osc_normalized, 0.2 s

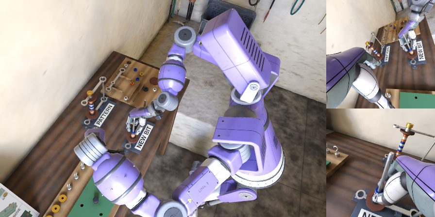R 440 96 95, 1 38 -93, 100 -3 0, 11, tips 15 29 126, 15 67 127, 6 44 69, -10 41 61. L 479 326 266, 0 0 -100, -47 88 0, 96, tips 15 12 123, 21 -106 124, 4 -106 125, -13 -107 122. Base. Camera 214 745 1156, 11 -61 -78, -93 -34 13

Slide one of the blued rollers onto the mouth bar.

[0.000, 0.000, 0.000, 0.000, 0.000, 0.000, -0.31, 0.004, -0.169, -0.024, -0.002, 0.149, -0.025, 0.000, 0.006, 0.019, 0.000, -0.002, 0.020, 0.000, 0.000, 0.000, 0.000, 0.000, 0.000, -1.00, 0.000, 0.000, 0.000, 0.000, 0.000, 0.000, 0.000, 0.000, 0.000, 0.000, 0.000, 0.000, 0.000, 0.000, 0.000]
